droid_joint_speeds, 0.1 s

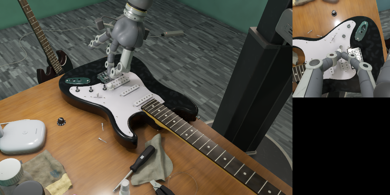R joints 80 44 -27 105 58 36 -2, -10 -623 862, 14 -35 -93, -96 -29 -3, 0, tips 0 -11 176, 30 124 158, 0 8 179, -30 124 158. Torso joints 769. Camera 615 -667 1345, -71 18 -68, 17 98 8

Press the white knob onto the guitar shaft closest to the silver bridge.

[-0.11, 0.06, -0.09, -0.07, -0.15, 0.04, 0.19, 0.99, 0.000, -0.056, 0.001, 0.000, 0.007, -0.012, 0.000, 0.072, 0.005, 0.000, 0.007, -0.011, 0.000]
